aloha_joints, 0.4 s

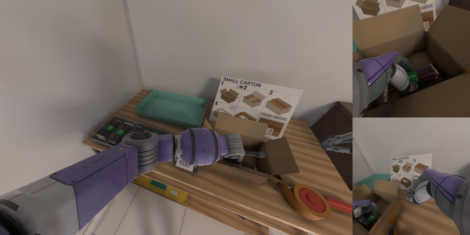R joints 41 47 30 62 89 -88 -17, 477 -487 215, 14 73 -66, 99 -7 14, 0, tips 15 41 124, 21 51 126, 4 50 125, -12 51 122. L joints 80 -5 -88 71 37 -58 81, 458 -231 50, -23 -32 -92, -97 19 18, 34, tips 15 -23 124, 23 -72 125, 7 -72 125, -11 -43 55. Torso joints 463. Base. Head 9 43. Camera 154 13 577, 73 11 -68, 15 -99 0
[1.393, -0.084, -1.533, 1.239, 0.648, -1.007, 1.421, 0.36, 0.015, -0.023, 0.124, 0.023, -0.072, 0.125, 0.007, -0.072, 0.125, -0.011, -0.043, 0.055, 0.719, 0.829, 0.528, 1.080, 1.548, -1.530, -0.293, 0.00, 0.015, 0.041, 0.124, 0.021, 0.051, 0.126, 0.004, 0.050, 0.125, -0.012, 0.051, 0.122, 0.463, 0.000, 0.000, 0.000, 0.154, 0.742]

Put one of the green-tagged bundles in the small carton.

[1.355, -0.102, -1.544, 1.175, 0.618, -0.955, 1.409, 0.21, 0.020, -0.065, 0.106, 0.021, -0.048, 0.118, 0.006, -0.051, 0.117, -0.011, -0.043, 0.055, 0.721, 0.829, 0.527, 1.078, 1.549, -1.530, -0.294, 0.00, 0.015, 0.043, 0.123, 0.021, 0.048, 0.125, 0.004, 0.049, 0.124, -0.012, 0.051, 0.122, 0.463, 0.000, 0.000, 0.000, 0.154, 0.742]
